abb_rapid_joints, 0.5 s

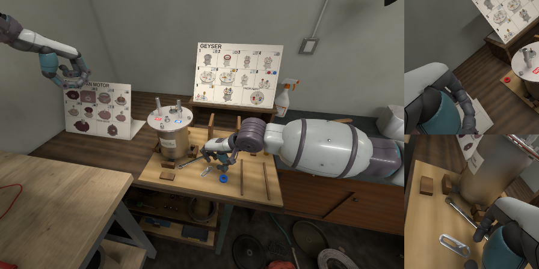R joints 108 39 -94 114 62 -49 25, 651 44 55, 0 0 -100, 54 84 0, 20, tips 24 30 133, 25 87 135, 9 55 92. L joints 148 87 -97 109 91 -74 12, 633 514 371, 0 0 -100, -98 19 0, 0, tips 24 -47 133, 28 -64 135, 9 -55 85. Torso joints 412. Base. Head 11 40. Camera 228 16 574, 76 14 -64, 19 -98 0
T_ROB_R: MoveAbsJ [107.7,38.6,-93.7,113.5,62.3,-48.9,25.2], vmax, fine, tool0;
T_ROB_R: g_MoveTo 20.5;
T_ROB_R: Set_thumb [24.3,29.9,133.0];
T_ROB_R: Set_index [25.0,87.0,135.5];
T_ROB_R: Set_middle [8.9,54.6,92.4];
T_ROB_L: MoveAbsJ [147.7,87.4,-96.8,109.4,90.9,-73.7,12.1], vmax, fine, tool0;
T_ROB_L: g_MoveTo 0.0;
T_ROB_L: Set_thumb [23.8,-47.4,133.0];
T_ROB_L: Set_index [28.4,-64.2,134.8];
T_ROB_L: Set_middle [8.7,-54.8,84.8];
Set_torso [412.5];
Set_base [0.0,0.0,0.0];
Set_head [10.8,39.7];

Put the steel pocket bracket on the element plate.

T_ROB_R: MoveAbsJ [105.0,35.6,-93.9,112.7,57.6,-49.3,28.5], vmax, fine, tool0;
T_ROB_R: g_MoveTo 20.3;
T_ROB_R: Set_thumb [24.3,29.7,133.0];
T_ROB_R: Set_index [24.8,87.0,135.4];
T_ROB_R: Set_middle [8.9,54.7,92.1];
T_ROB_L: MoveAbsJ [147.7,87.4,-96.7,109.5,90.8,-73.7,12.1], vmax, fine, tool0;
T_ROB_L: Set_thumb [24.7,-49.1,132.2];
T_ROB_L: Set_index [28.8,-63.5,134.5];
T_ROB_L: Set_middle [8.8,-54.7,84.6];
